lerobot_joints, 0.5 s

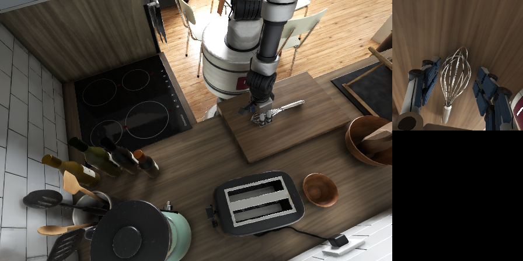R joints 22 36 133 41 21 -149, 346 -61 73, 1 24 -97, -100 4 0, 69. Torso joints 197. Camera 670 -448 801, -45 13 -89, 38 92 -6
{"j1.pos": 21.6, "j2.pos": 35.8, "j3.pos": 133.0, "j4.pos": 41.0, "j5.pos": 20.6, "j6.pos": -149.0, "grip.pos": 57, "t1.pos": 196.9}

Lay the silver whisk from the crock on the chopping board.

{"j1.pos": 21.9, "j2.pos": 31.0, "j3.pos": 133.6, "j4.pos": 34.5, "j5.pos": 24.0, "j6.pos": -142.3, "grip.pos": 79, "t1.pos": 196.9}
